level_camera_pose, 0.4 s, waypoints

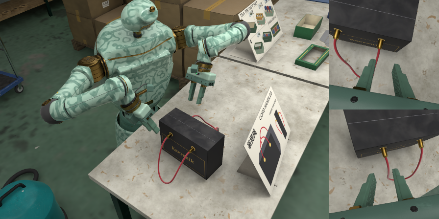R -95 721 730, 45 89 -3, 64 -35 -68, 32. L 71 721 885, -27 89 -37, -72 7 69, 32. Base. Camera 913, -5 65 76, 100 7 0
R476680433545589497564465432032 L518680471473589463428507569032 B500500500

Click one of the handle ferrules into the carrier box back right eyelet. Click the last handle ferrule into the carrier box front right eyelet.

R467674432553585506561466429032 L519674480465582454427507568032
